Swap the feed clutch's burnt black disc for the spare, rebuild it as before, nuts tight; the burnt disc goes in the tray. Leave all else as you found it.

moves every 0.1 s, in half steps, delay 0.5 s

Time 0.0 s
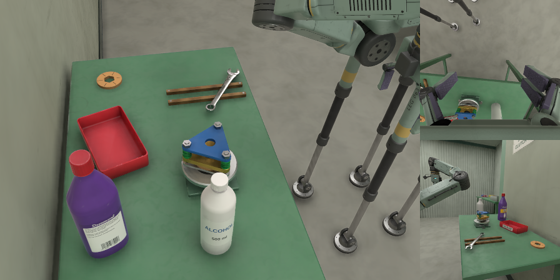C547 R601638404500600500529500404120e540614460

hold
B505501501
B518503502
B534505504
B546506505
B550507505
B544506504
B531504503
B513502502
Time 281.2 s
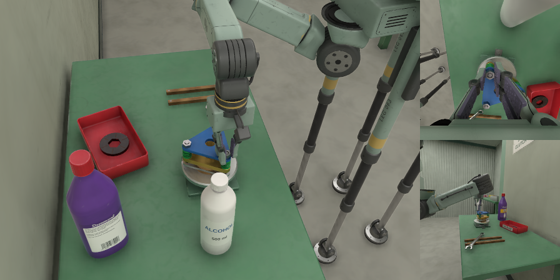C547 R514668401500600500402500481017e508620490

R497496505500610500500e504494505
R499496504500610500500e499502502
R499496504502612501500e502494504
R501496506502610501500e499502502
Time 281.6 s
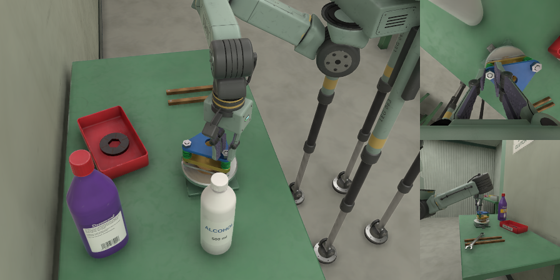C547 R513668401500600500419500558017e508620490

R501496506500608500500e504492505
R502496504500612500500e501500503
R502496504500608500500e505492503
R503496502500594500500
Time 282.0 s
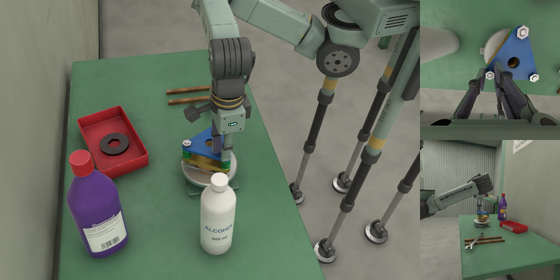C547 R512668402500600500485500599017e508620491

R503496502500572500500
R502496501500542500500
hold
hold
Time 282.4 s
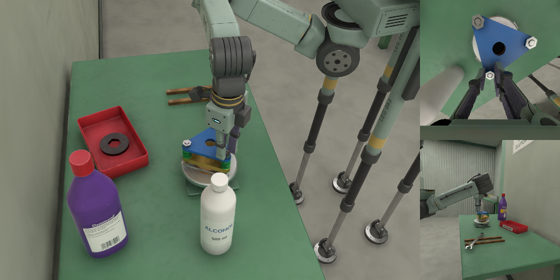C547 R513668403500600500560500580017e508620492

hold
hold
hold
R500494500
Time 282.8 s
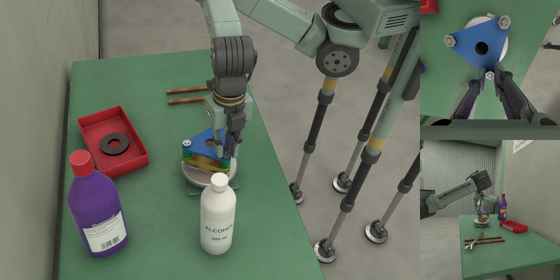C547 R513668403500600500592500539017e510615493

R500492500
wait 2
R500492500500494500510
R500492500500486500500
R498496499500468500500
R497502498500446500500e485530494
R497502498500420500500
R497502498500402500500
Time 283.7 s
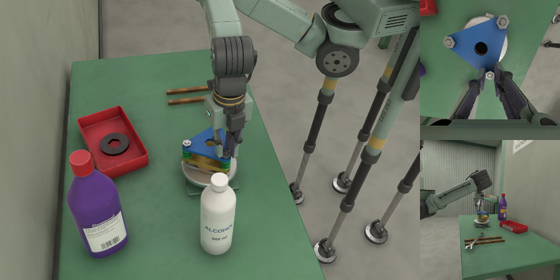C547 R513668403500600500592500538017e510615493

R498502496500392500500
R499502494500388500500
R501502496500388500500
R501500496500392500500e496512492
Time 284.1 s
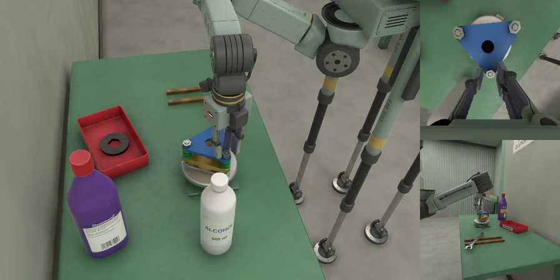C547 R513667403500600500577500564027e509618492

R501500496500390500500
R502500497500390500500e501496496
R503502495500390500500
R505500496500388500500e501494498
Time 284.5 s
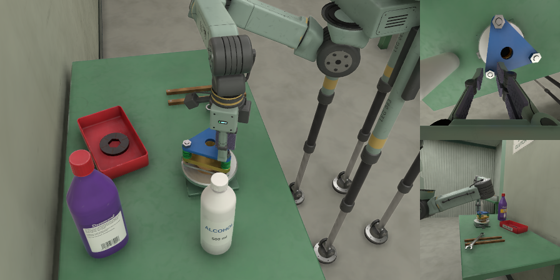C547 R512667402500600500511500599027e505626490

R504502498500390500500e501496498
R504500498500390500500e500500500
R506500499500390500500e500500500
R504500501500390500500
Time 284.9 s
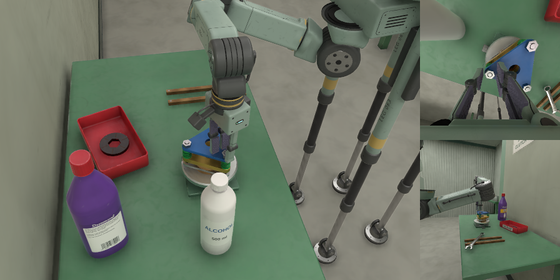C547 R513667401500600500436500577027e504629488

R506500502500390500500e502494504
R506502502500390500500
R503500502500390500500e502496504
R502500504501388498500e499502504
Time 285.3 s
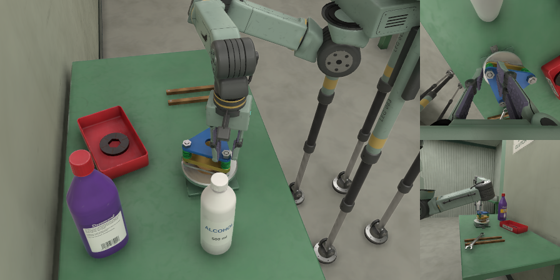C547 R514667400500600500400500508027e504628488

R501498506500390500500e503492507
R501500506500390500500e501498506
R501500506500392500500e499504504
R499500504500390500500e501500506
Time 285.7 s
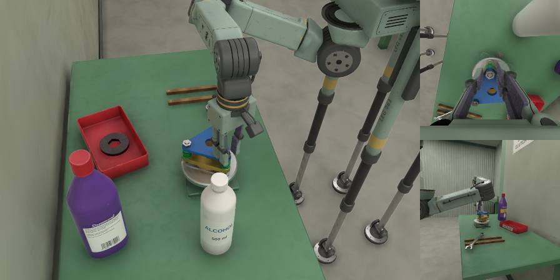C547 R515667401500600500425500434027e504628488

R499500504500388500500e501498506
R498500506500392500500e503494507
R498500503500406500500
R496500502500426500500
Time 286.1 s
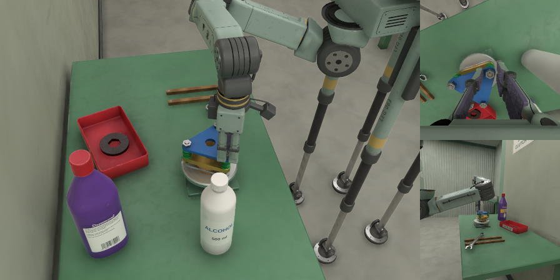C547 R515667402500600500494500400027e505628489

R500500500500460500500
R500500500500486500500
hold
hold
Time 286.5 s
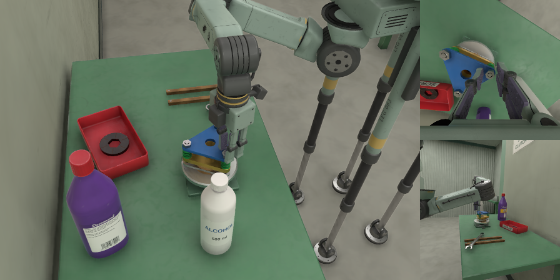C547 R515667403500600500566500425027e505628490

hold
hold
R500502500
R500504500
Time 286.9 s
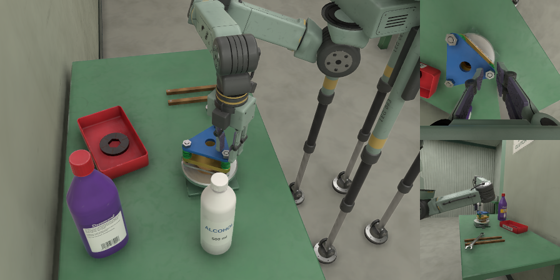C547 R515667403500600500583500444027e504631490

hold
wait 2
R500500500500504500485
R501500498500514500500
R501500498500532500500
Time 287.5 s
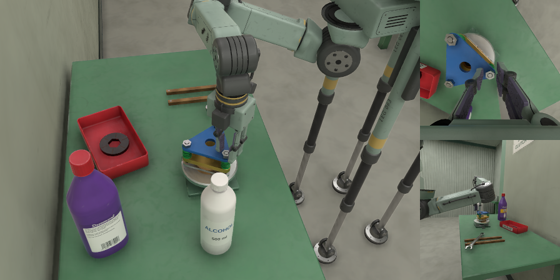C547 R515668403500600500583500444027e504631490

R501500498500552500500
R502500497500578500500e513464506
R502500497500598500500
R502500494500610500500
R501500496500608500500
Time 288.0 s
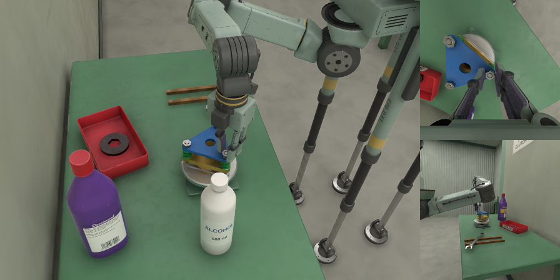C547 R515668403500600500578500438018e504630490

R499500494500612500500e507484497
R499500494500610500500e501496496
R498500496500608500500e497504493
R496500495500612500500e501498496
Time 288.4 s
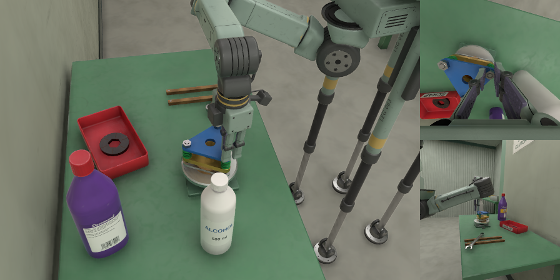C547 R515668402500600500531500405017e506624491

R496500495500610500500e498504496
R495500497500608500500e499500497
R494500498500612500500e498504499
R494500498500612500500e501498498
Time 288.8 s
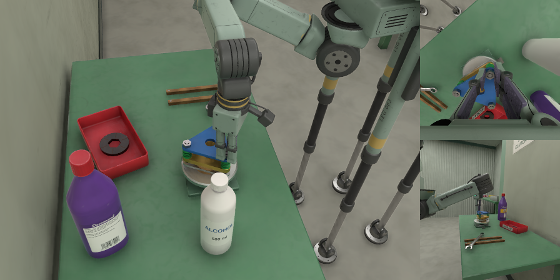C547 R515668401500600500453500412017e508620491

R496500499500612500500e498504499
R494500501500608500500e501498503
R496500502500610500500e499504502
R496500502500610500500e501498503
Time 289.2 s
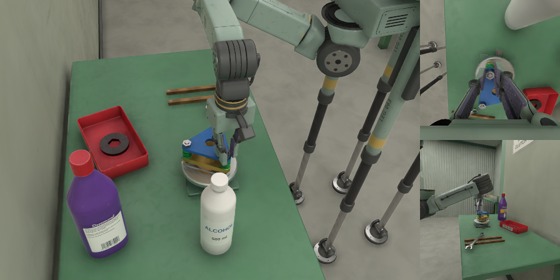C547 R514668401500600500404500471017e508620490

R496500502500612500500e499504502
R498500503502610501500e502496504
R498500503502608501500e499504504
R499500504502610501500
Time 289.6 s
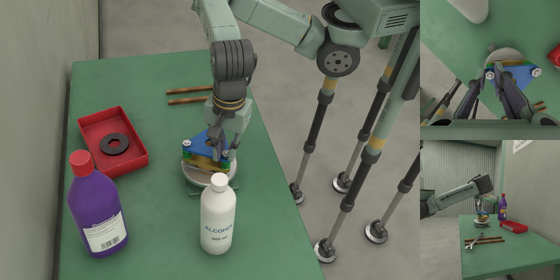C547 R513668401500600500412500548017e508620490

R499500504500612500500e501500506
R501500506500612500500e502496504
R502500504500610500500e498506503
R502500504500606500500e502494504
